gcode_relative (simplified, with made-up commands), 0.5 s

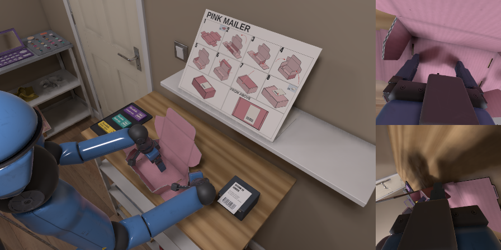R 548 -166 887, 39 61 -69, -38 -58 -72, 0. L 516 27 868, 26 -3 -96, -11 -99 0, 93. Base. Camera 86 -591 1808, 52 50 -70, 69 -72 0

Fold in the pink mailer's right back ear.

T1 G91 G1 X-16.0 Y51.6 Z12.3 A2.9 B-1.4 C9.3 S0.0
T2 G91 G1 X0.0 Y0.0 Z0.0 A0.0 B0.0 C0.0 S93.6
